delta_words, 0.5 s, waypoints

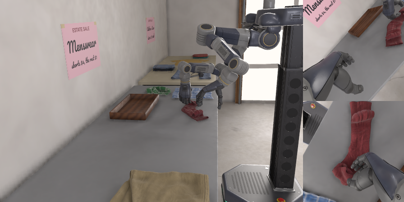R 226 534 1729, 24 66 71, -21 75 -62, 33, tips 15 23 124, 21 71 125, 4 71 125, -13 72 122, -27 74 109. L 261 425 1253, -7 100 4, 86 8 -50, 76, tips 15 -1 124, 21 -93 126, 4 -92 125, -13 -92 122, -27 -91 109. Base. Camera 1357, -2 30 95, 100 5 0

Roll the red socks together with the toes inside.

R right 3 up 7 away 9 tipnear 15 cw 1 tipleft 5 open 1t500500500i500500501m500500500r500500500l500500500 L right 0 close 1t500500500i500500500m500500500r500500500l499497499
